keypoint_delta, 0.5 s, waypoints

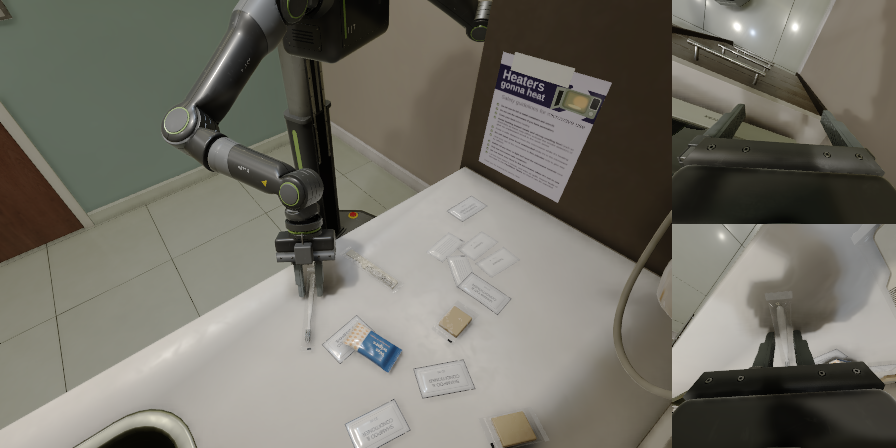R -99 601 430, -1 91 -42, 100 0 -2, 25. L 681 526 1128, 0 100 0, 59 0 81, 110. Camera 616, -6 70 71, 100 8 0

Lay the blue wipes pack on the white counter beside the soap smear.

R501499501479500500521500499 L500500500499500500500500500
